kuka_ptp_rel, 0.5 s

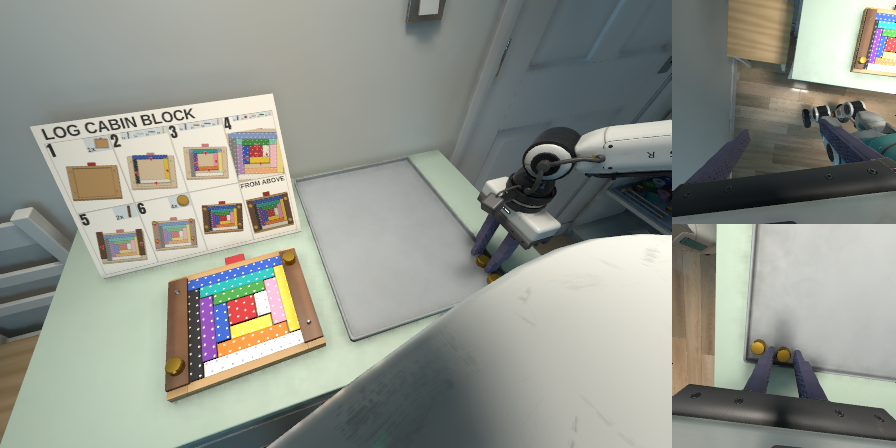R joints 48 108 -78 119 -94 60 -60, 253 -504 23, 0 -1 -100, 96 -28 0, 35. L joints 33 120 -10 124 126 -96 25, 260 402 307, 0 0 -100, 0 -100 0, 128. Torso joints 357. Base. Head -34 48. Camera 135 -45 524, 55 -38 -74, -56 -83 0

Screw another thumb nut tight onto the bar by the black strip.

R: PTP_REL {A1 -0.10, A2 -0.11, A3 -0.17, A4 -0.14, A5 -0.10, A6 -0.23, A7 -0.03}
R: GRIP(0.0)
